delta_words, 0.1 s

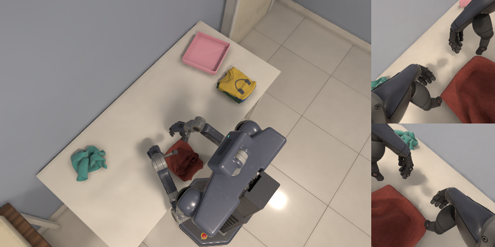R -12 1668 660, -4 99 -14, -90 3 44, 47, tips 15 16 124, 21 77 125, 4 78 125, -12 78 121, -27 80 109. L -115 1667 540, 14 99 4, 48 -3 -88, 47, tips 15 -16 124, 21 -78 125, 4 -78 126, -12 -78 122, -28 -80 109. Base. Camera 1747, 2 91 41, 100 -2 0

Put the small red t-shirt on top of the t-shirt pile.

R right 8 down 23 near 2 tipnear 2 tipright 3 open 1t500501500i500500500m500499500r500500500l500499500 L right 9 down 23 away 1 tipnear 2 tipright 2 open 1t500499501i500501500m500501500l500500500 B500500500
